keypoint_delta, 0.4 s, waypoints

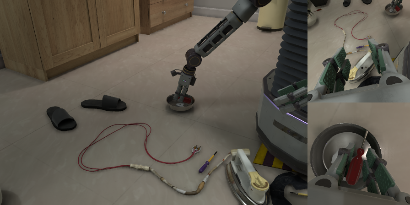R 122 707 1326, -26 96 9, 34 0 94, 28. L 377 408 727, -65 64 40, 51 0 86, 52. Camera 756, -1 49 87, 100 2 0

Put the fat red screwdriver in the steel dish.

R500504500509501527490501475 L500500500
